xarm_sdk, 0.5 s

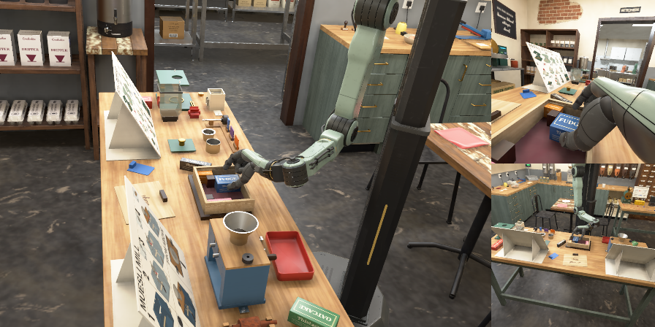R 404 322 57, 65 5 -76, 51 -77 39, 39, tips 19 16 149, 19 96 150, 8 52 89, -13 48 79. Base. Camera 17 1594 883, 22 -84 -50, -94 -31 11
arm.set_servo_cartesian([404.2, 322.3, 56.7, 152.9, -31.9, 48.9])
arm.set_gripper_position(286)
arm.move_thumb(19.5, 16.4, 148.6)
arm.move_index(19.3, 96.2, 150.1)
arm.move_middle(8.0, 52.2, 89.3)
arm.move_ring(-13.4, 48.1, 79.4)
base.move(0.0, 0.0, 0.0)

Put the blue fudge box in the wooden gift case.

arm.set_servo_cartesian([422.0, 295.9, 56.5, 151.6, -31.4, 49.6])
arm.move_thumb(19.4, 16.5, 148.7)
arm.move_index(19.3, 96.7, 150.1)
arm.move_middle(8.0, 52.0, 89.5)
arm.move_ring(-13.4, 48.2, 78.7)
base.move(0.1, 0.0, 0.0)
